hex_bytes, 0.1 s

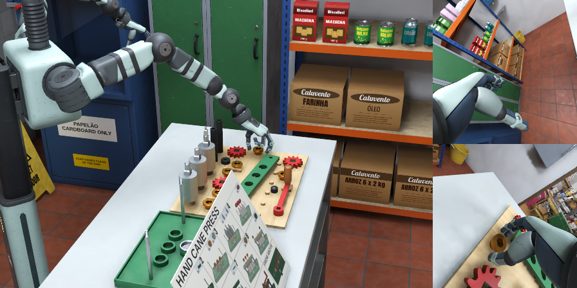R 116 981 1818, 0 100 1, 96 0 -29, 49, tips 13 9 105, 20 70 106, 5 70 105, -8 34 55. L -313 767 2250, 0 100 0, -87 0 -50, 81, tips 13 10 103, 18 -89 104, 3 -89 105, -11 -90 102. Base. Camera 1013, -1 47 88, 100 3 0

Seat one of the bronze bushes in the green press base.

80080080080080080069580280E8008008008008007E5800800800800800800800800800800000800800800800800800800800800800800800800800800
